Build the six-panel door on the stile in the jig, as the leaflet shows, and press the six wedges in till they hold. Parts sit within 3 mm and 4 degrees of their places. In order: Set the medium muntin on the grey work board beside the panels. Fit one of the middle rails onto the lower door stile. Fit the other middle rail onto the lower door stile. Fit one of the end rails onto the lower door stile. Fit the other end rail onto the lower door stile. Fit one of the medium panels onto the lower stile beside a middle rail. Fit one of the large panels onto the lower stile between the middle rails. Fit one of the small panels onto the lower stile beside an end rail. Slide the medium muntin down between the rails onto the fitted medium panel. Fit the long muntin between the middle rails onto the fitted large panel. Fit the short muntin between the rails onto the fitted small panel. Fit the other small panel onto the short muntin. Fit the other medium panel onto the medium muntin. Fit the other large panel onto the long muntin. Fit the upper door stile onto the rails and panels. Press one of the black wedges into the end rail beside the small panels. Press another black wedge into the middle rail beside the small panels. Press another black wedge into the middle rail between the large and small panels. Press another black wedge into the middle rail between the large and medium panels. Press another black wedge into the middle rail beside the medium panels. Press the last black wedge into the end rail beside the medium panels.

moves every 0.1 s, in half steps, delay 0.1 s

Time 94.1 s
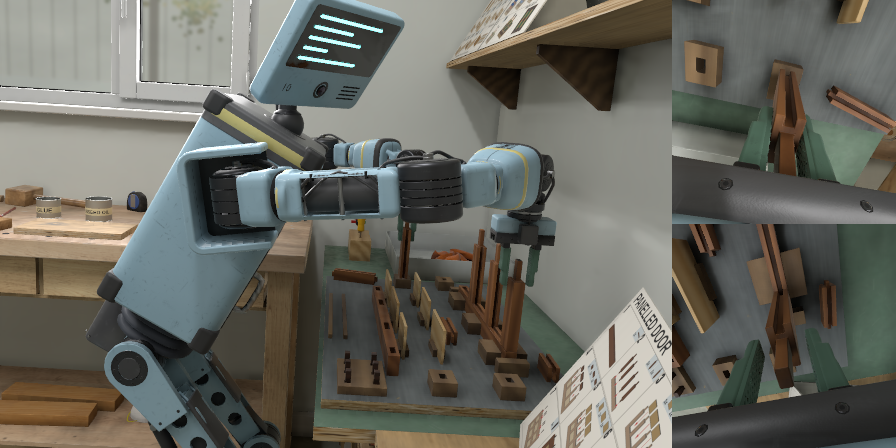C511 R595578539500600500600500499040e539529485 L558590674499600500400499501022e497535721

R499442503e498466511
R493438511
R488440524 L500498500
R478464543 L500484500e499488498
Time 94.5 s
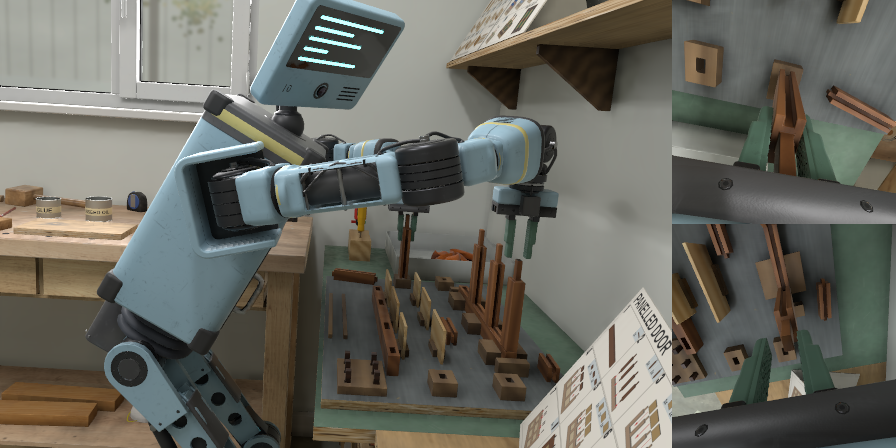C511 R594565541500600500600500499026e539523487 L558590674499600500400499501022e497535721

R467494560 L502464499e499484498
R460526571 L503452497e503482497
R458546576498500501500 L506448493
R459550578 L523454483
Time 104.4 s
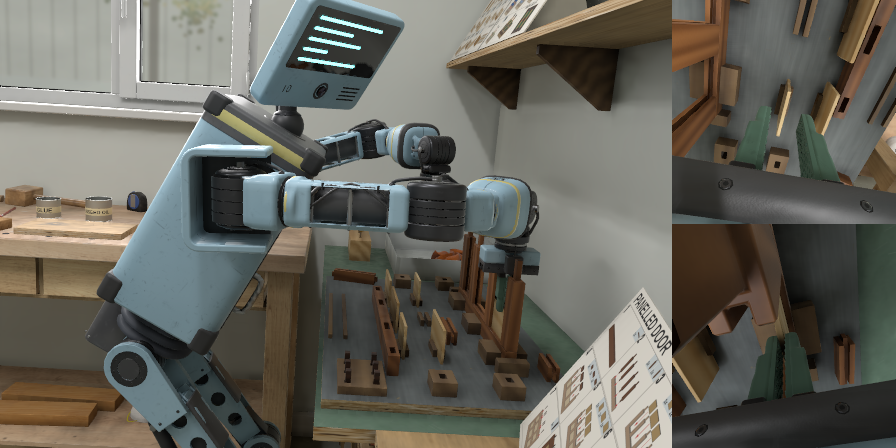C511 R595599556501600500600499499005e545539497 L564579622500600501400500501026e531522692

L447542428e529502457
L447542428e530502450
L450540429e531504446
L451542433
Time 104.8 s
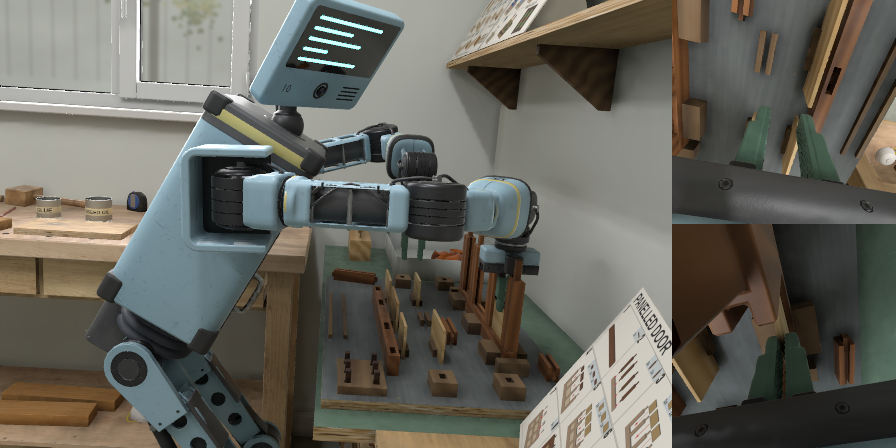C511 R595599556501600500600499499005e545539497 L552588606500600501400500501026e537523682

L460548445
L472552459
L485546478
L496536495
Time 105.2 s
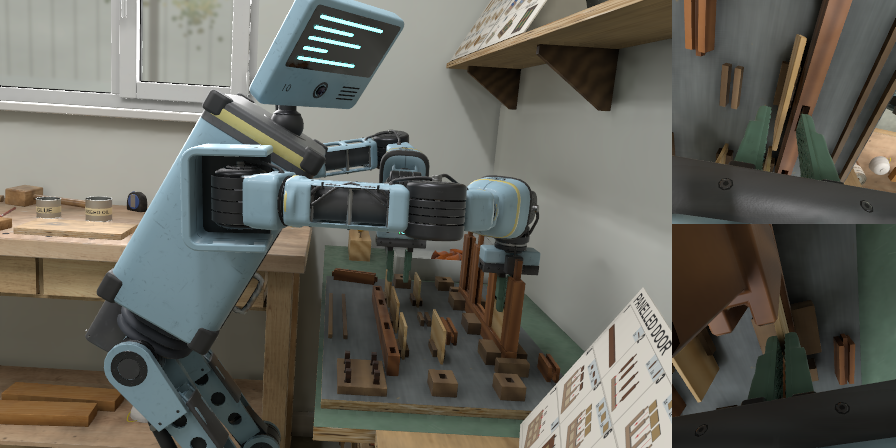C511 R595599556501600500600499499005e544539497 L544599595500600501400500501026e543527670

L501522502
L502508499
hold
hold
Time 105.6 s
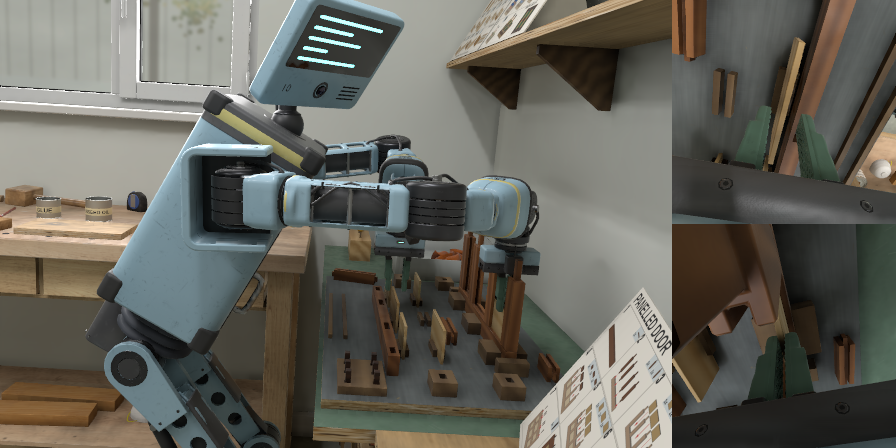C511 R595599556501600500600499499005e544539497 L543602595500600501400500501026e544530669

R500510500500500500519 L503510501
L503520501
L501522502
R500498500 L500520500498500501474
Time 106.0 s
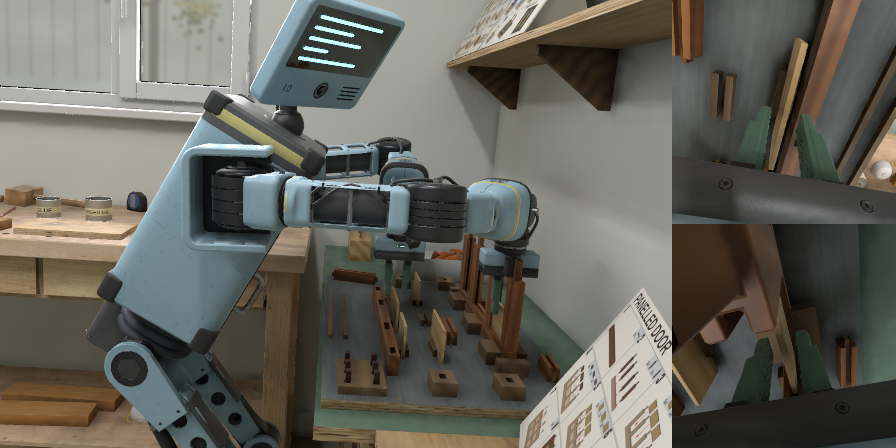C511 R595600556500600500600500499024e544540497 L544605595500600501400500501026e544531669

L500514500
R500496500 L500506500
R500480500
R495462498e499474496
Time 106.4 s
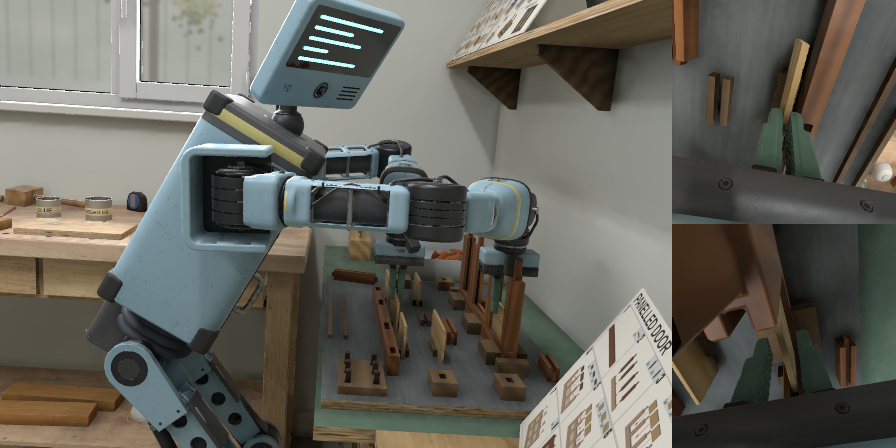C511 R595599556500600500600500499024e544539497 L544608595499600500400499501005e544533669

R479452491
R459450483
R434456472
R416464465 L500498500
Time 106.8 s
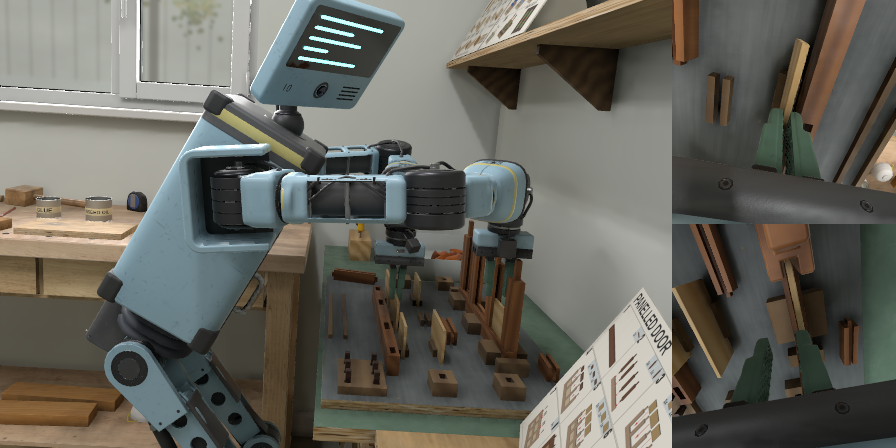C511 R589589553501600500600499499024e543534493 L544608595499600500400499501005e544533669

R410480461e466482427 L500482500
R414494464 L502462499
R432524472 L504440500
R452552482e490516480 L511422500e491452504
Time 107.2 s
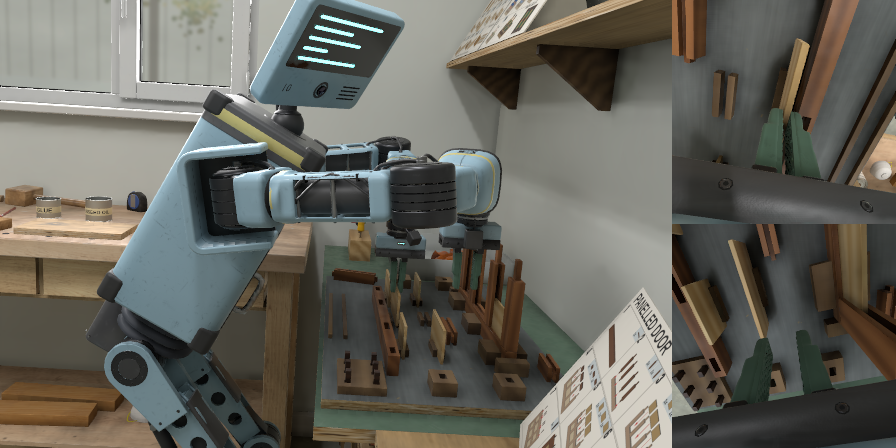C511 R570585545501600500600499499024e536530477 L544602595500600500400500501005e544531670

R475556490e495526487 L528412500
R490542495e497524493 L545410500
R497524499 L560418501
L573428500
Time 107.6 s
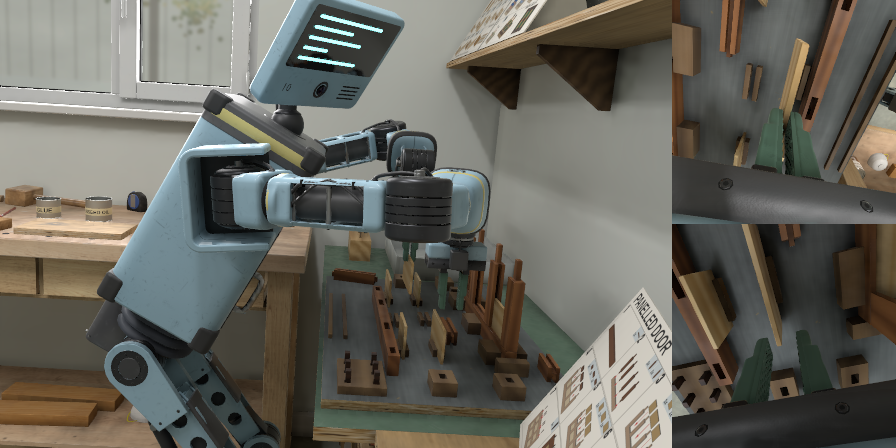C511 R565595543501600500600499499024e534535473 L552582595500600500400500501005e541520671

L579436500
L584436501
L584438501
L584438501
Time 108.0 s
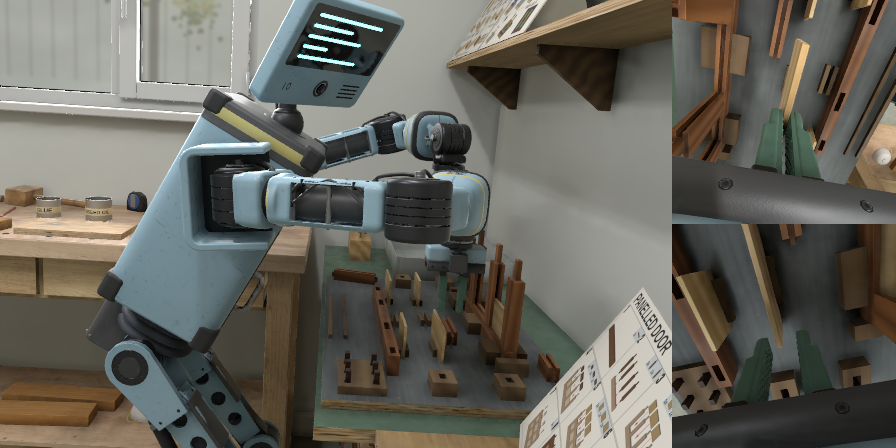C511 R565596543500600500600500499024e534535473 L569568595499600500400499501005e541516667

L584438501
L582440501502500499500
L573448500
L559458499
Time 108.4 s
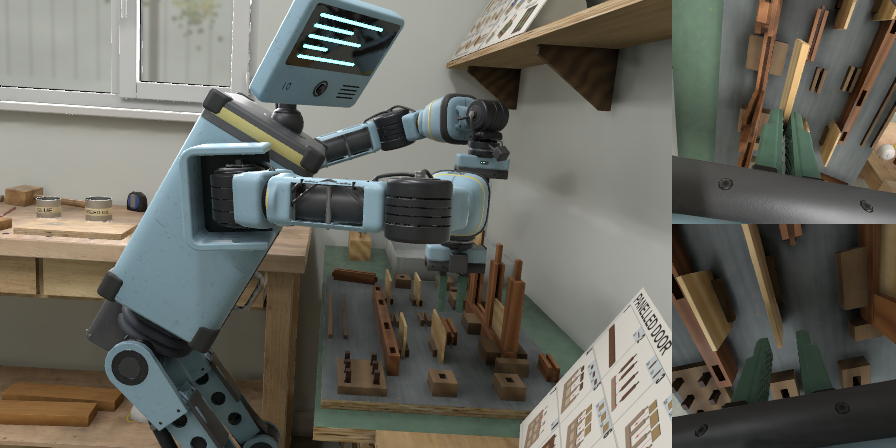C511 R565596543500600500600500499024e534535473 L587554595498600500400498501005e543512657

L540482500
L522502500
L509508501
L504502500
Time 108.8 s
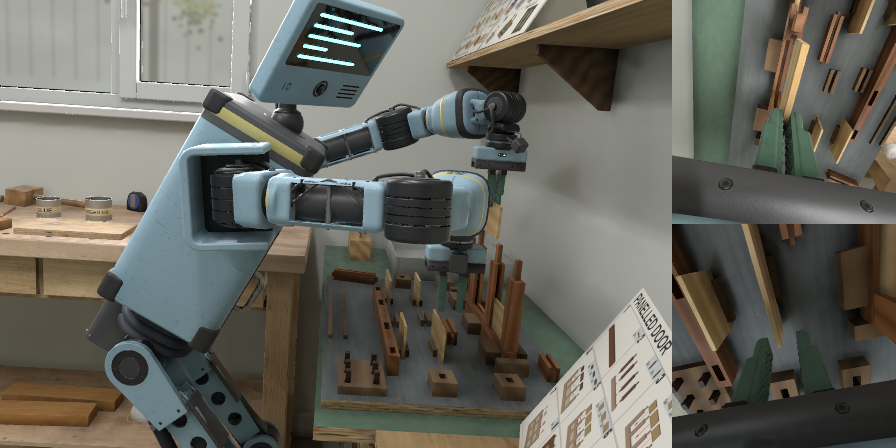C511 R565596543500600500600500499024e534535473 L595551595499600501400499501005e543511649

hold
hold
L500514500
L500530500
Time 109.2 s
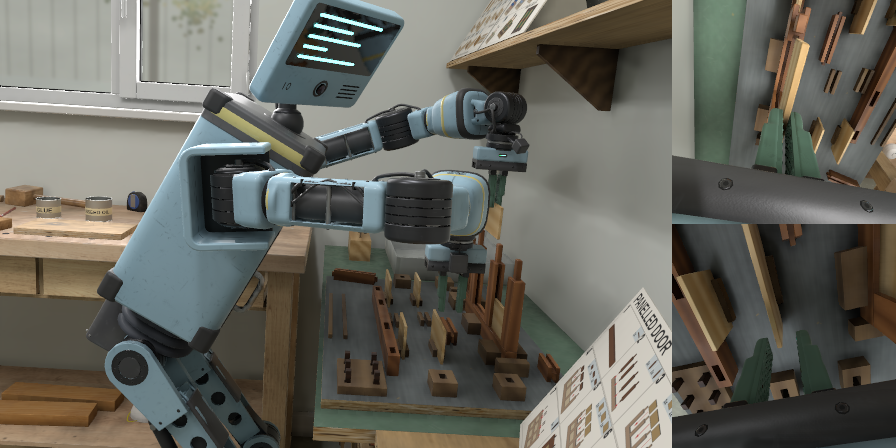C511 R565596543500600500600500499024e534535473 L595551595500600501400500501005e543512649

L501544502
L501550502
L498544501
L499532498
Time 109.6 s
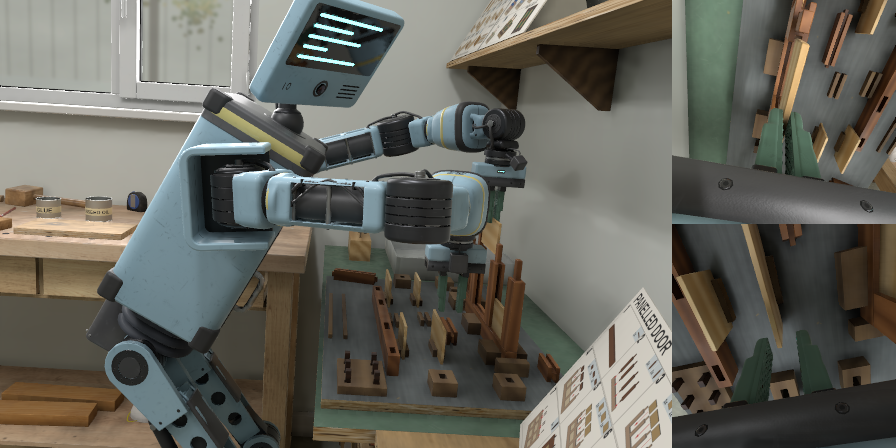C511 R565596543500600500600500499024e534535473 L595561595499600501400499501005e545516651

L500534500
L500544500
L500560500
L500576500
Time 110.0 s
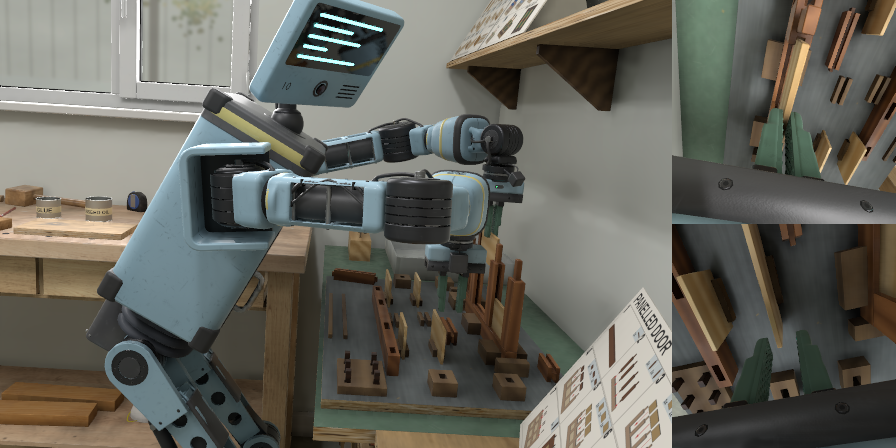C511 R565596543500600500600500499024e534535473 L595570595499600501400499501005e546520653

L500580500
L500580500e506532504
L500576500
L498570501
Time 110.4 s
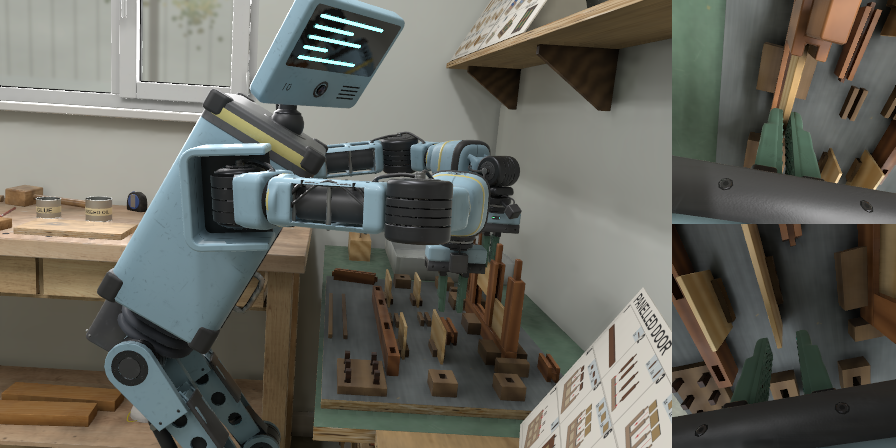C511 R565596543500600500600500499024e534535473 L595588595499600501400499501005e547528654

L500550500
L500534500
L500522500
L500518500
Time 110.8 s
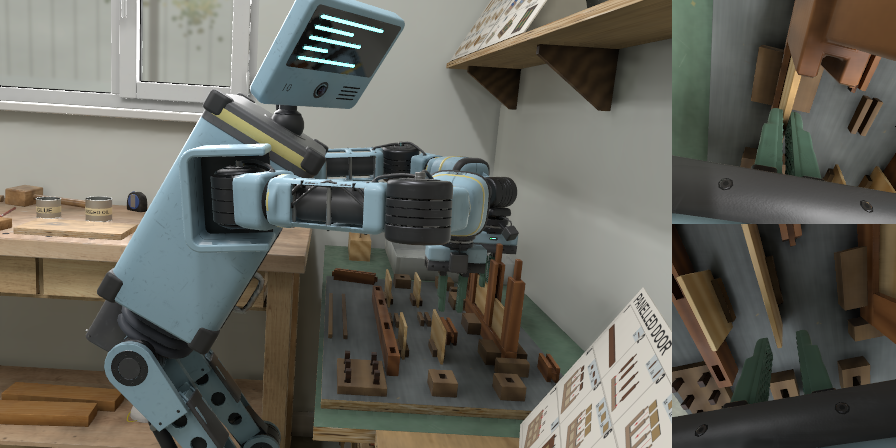C511 R565596543500600500600500499024e534536473 L595598595499600501400499501005e548534655

L500510500
hold
hold
L500504500500500500519
hold
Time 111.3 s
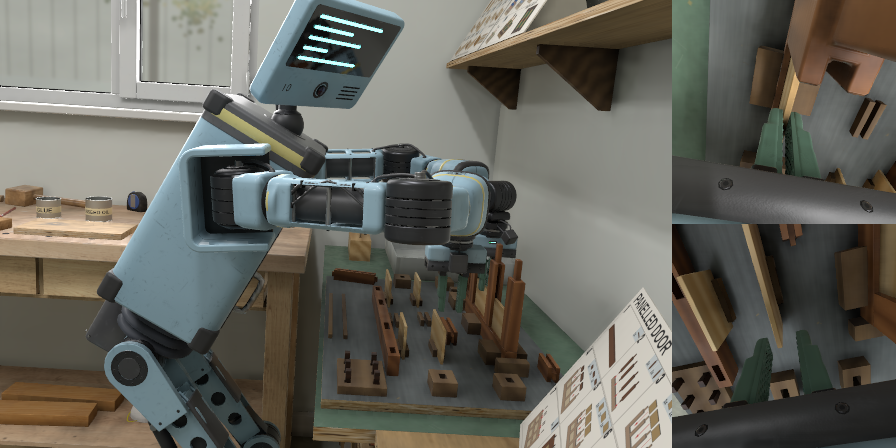C511 R565596543500600500600500499024e534536473 L595600595500600501400500501005e548535655

L501502502
hold
L500488500
L500472500
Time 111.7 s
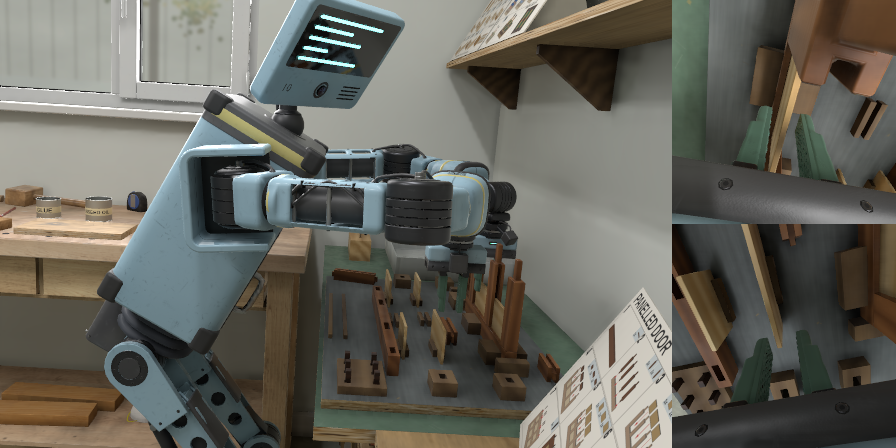C511 R565596543500600500600500499024e534536473 L595600595499600501400499501024e548535655

L500448500
L500426500
L498410501500500500503
L495404504
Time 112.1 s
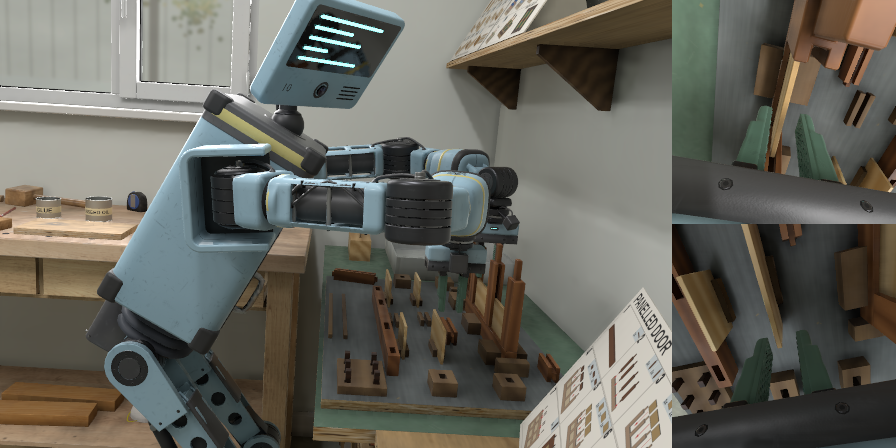C511 R565596543500600500600500499024e534536473 L595589595500600501400500501024e547530655

L489416515
L478440527
L465474543e481476556
L454510558
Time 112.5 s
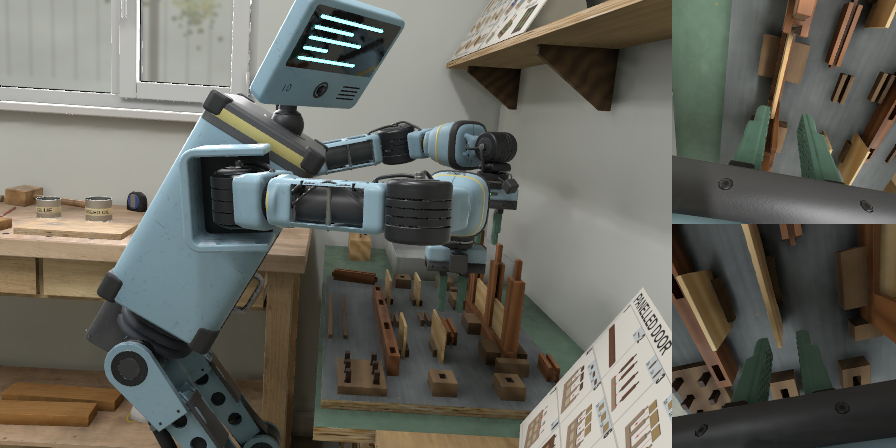C511 R565596543500600500600500499024e534536473 L592572598500600501400500501027e545521659

L446534567
L445546570
L444552568
L444552566
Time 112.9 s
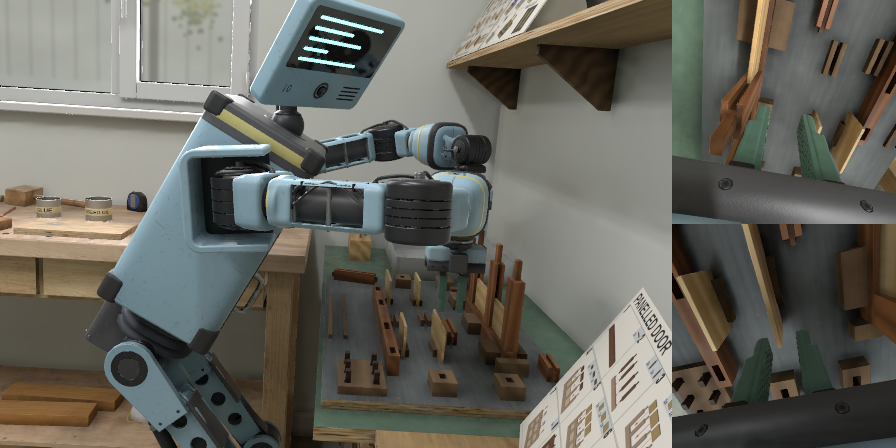C511 R565596543500600500600500499024e534536473 L581577612500600501400500501027e539522677

L444552566
L444552568
L449554564
L459560550e466522545
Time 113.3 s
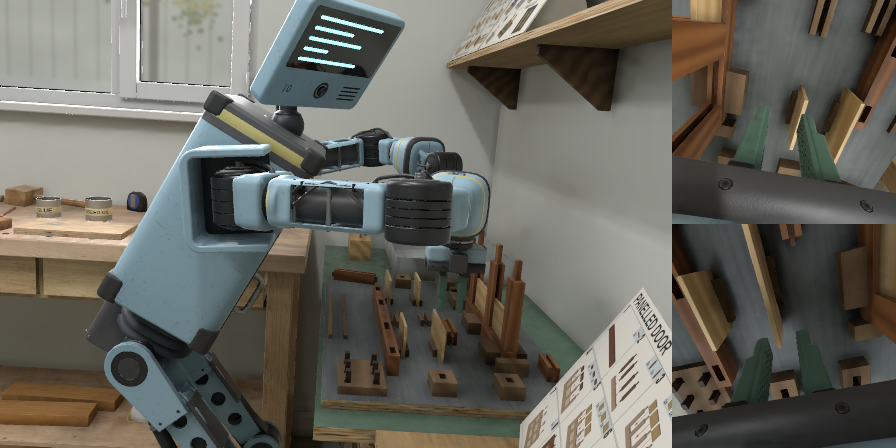C511 R565596543500600500600500499024e534536473 L569589627500600500400500501027e531528694

L473558531
L490546512
L499530503
L500514500
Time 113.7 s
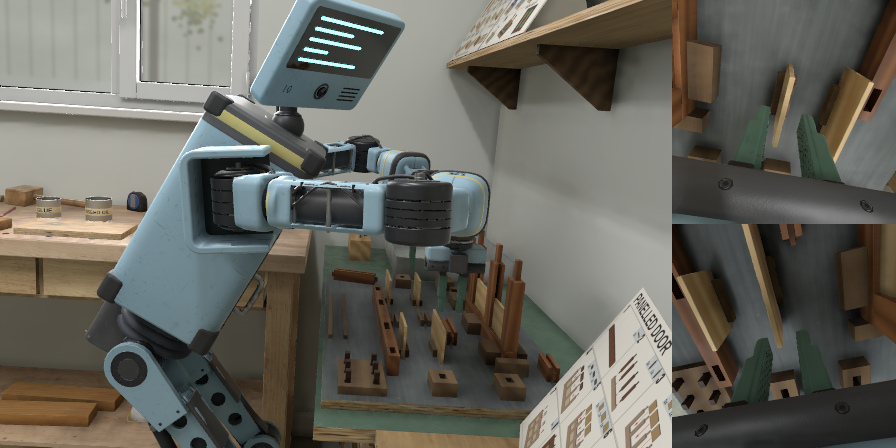C511 R565596543500600500600500499024e534536473 L562601635499600500400499501027e525533701

hold
L500500500
hold
R501492504500500500516 L500506500
R503476507 L500516500
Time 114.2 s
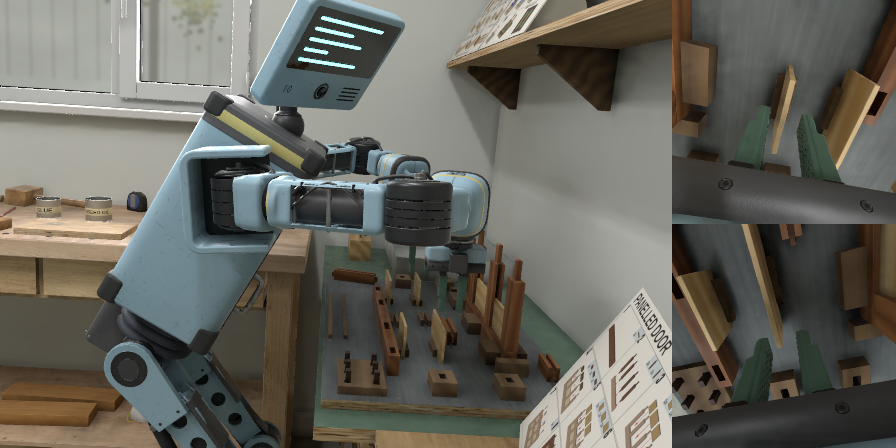C511 R565596543500600500600500499024e534536473 L562602635499600500400499501027e526534701

R507468523 L500522500
R509470548e523480543 L500522500
R515476569e530480563 L500518500500500500473e503506497
R518482583e533488577 L500510500
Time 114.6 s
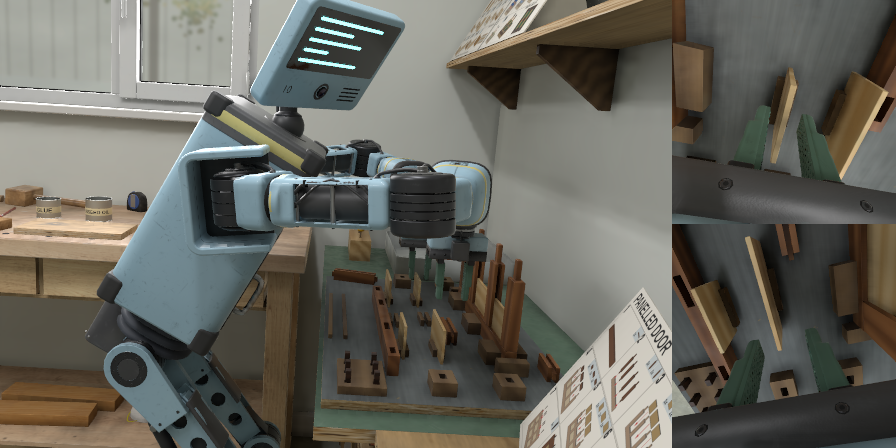C511 R566590549501600500600499499040e536533478 L562607635499600500400499501027e526536701

R521492590e532492584
R518514587
R517530575
R513556557
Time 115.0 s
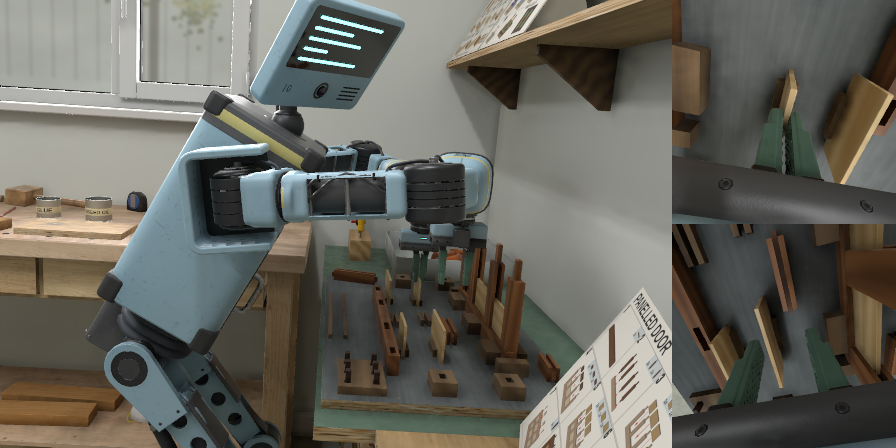C511 R571589568500600500600500499040e543532495 L562608635499600500400499501005e526536700

R509574535
R504582516e504540518
R500572504e501532504 L500492500
R500552500 L500474500
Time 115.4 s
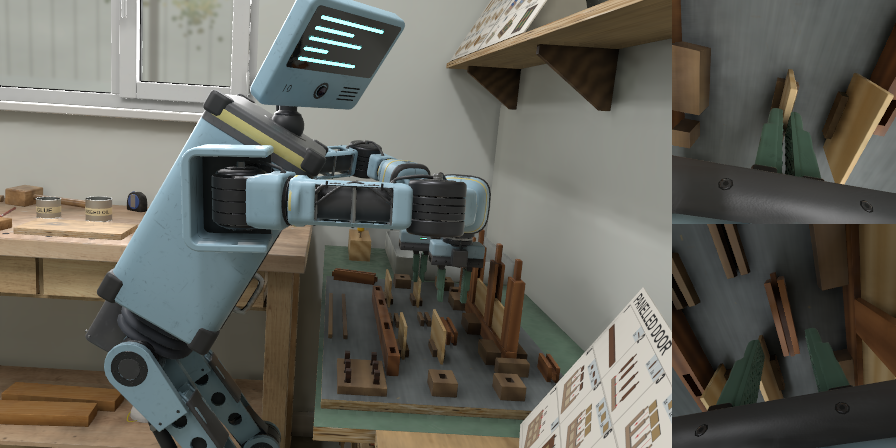C511 R573604577500600499600500499040e546540505 L562608635499600500400499501005e526536700

R500530500 L502454499
R500510500 L506436500
L514426497e500466496
L528416494e505456485
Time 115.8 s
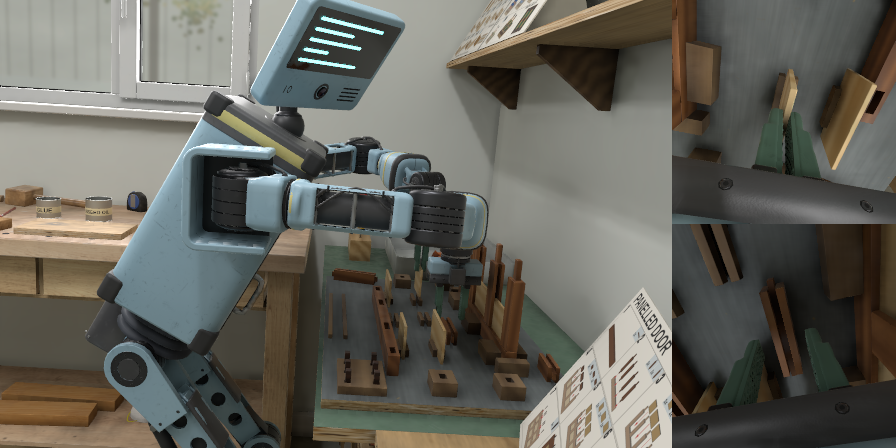C511 R573611577501600500600499499040e546544505 L563599635499600500400499501005e526533701

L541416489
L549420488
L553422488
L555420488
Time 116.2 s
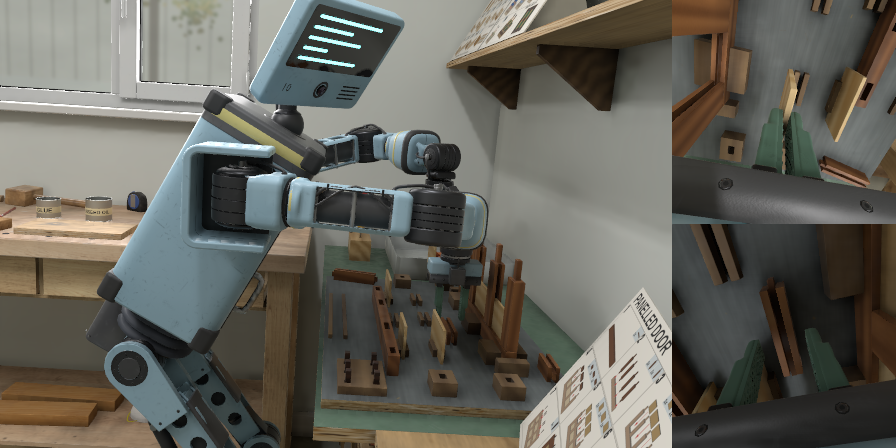C511 R573612577501600500600499499040e546543505 L571580633499600500400499501005e528524696

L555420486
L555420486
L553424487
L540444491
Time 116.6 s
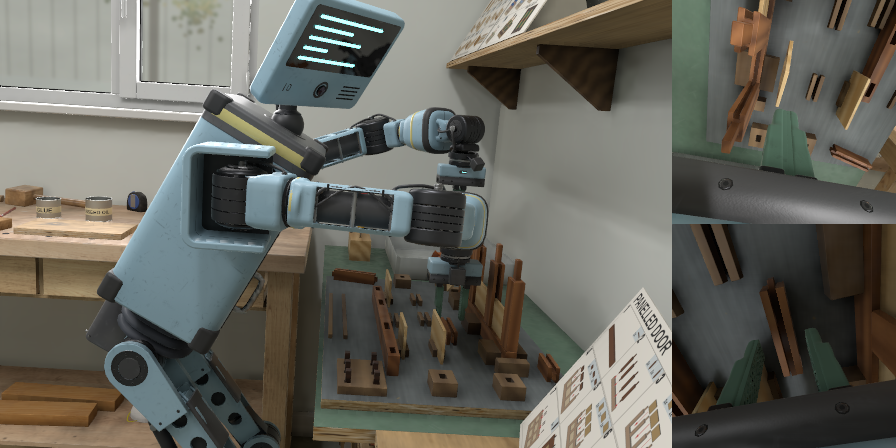C511 R573611577501600500600499499040e546543505 L584563630499600500400499501000e533518686

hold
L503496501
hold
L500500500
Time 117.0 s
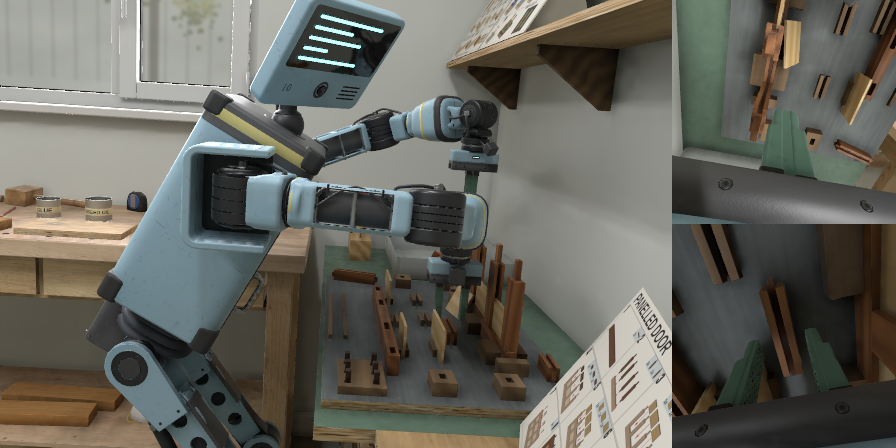C511 R573611577501600500600499499040e546543505 L589555629499600500400499501000e535515681

L500502500500500500527
R500512500 L495516498499496496500
R500528500 L488536496496492491500
R500534500 L481562496492488484500
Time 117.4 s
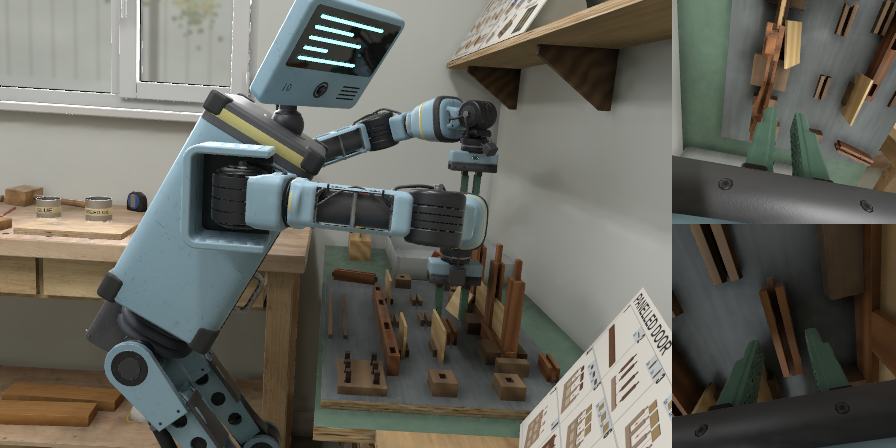C511 R573612576501600500600499499040e546544505 L588557628500600500400500500022e535515682

R500530500500500500460 L477582496489484476500
R498522501 L476592494488482473500
R500512500 L482592492488480475500
L493588492491486482500e488538526
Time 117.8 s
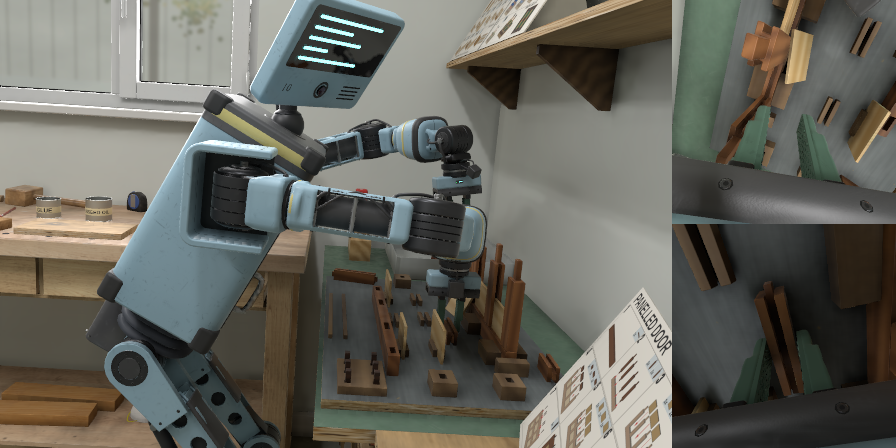C511 R572619576501600500600499499022e546548506 L584573627517598494402516488027e530523693

L500586494e501530508
L508584493
L514580492500500500500
L517568494
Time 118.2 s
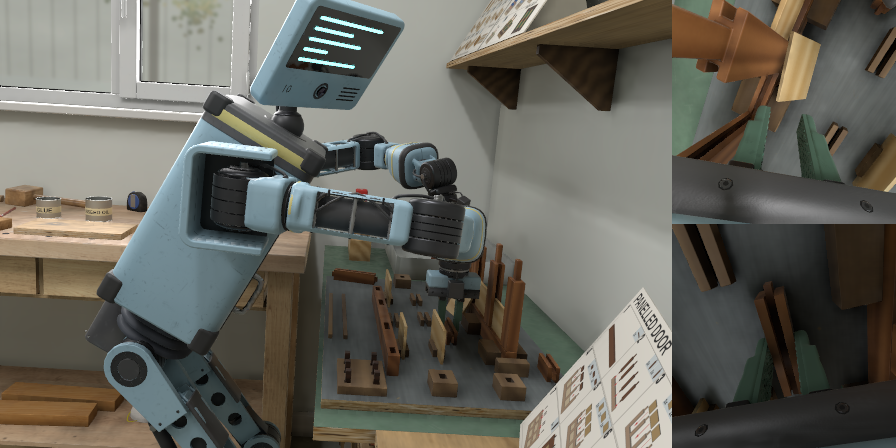C511 R572619577500600500600500499021e546548506 L583592626525596492405523481027e530531696

R500502500 L514550497
R500490500 L507528497
R500470500e500478500
R500440500e500462496 L500500500
